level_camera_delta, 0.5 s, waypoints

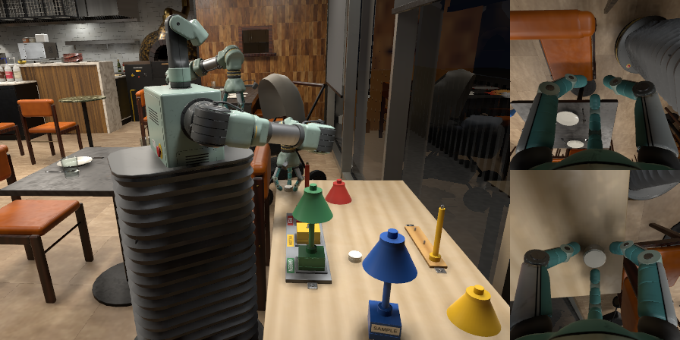R 119 539 1376, 0 100 0, -74 0 67, 51, tips 0 -34 146, 29 16 147, -29 17 147. L -93 270 1602, 0 100 0, 41 0 -91, 29, tips 0 23 146, 20 -11 146, -19 -11 146. Base. Camera 559, -1 32 95, 100 3 0

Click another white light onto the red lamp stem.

R500502500500500500490t500504500i495498500m504497500 L500500500500500500499t500500500i500500500m500500500 B500500500
